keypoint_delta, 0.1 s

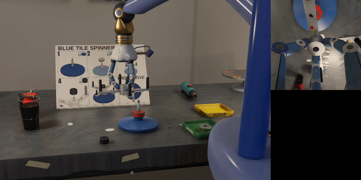R -36 238 1015, 1 100 0, -42 1 -91, 29, tips 0 -22 146, 20 11 146, -20 11 146. Base. Camera 395, 0 24 97, 100 -1 0

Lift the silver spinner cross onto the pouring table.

R449504489493500487506500515t500518491i478487487m523486487 B500500500
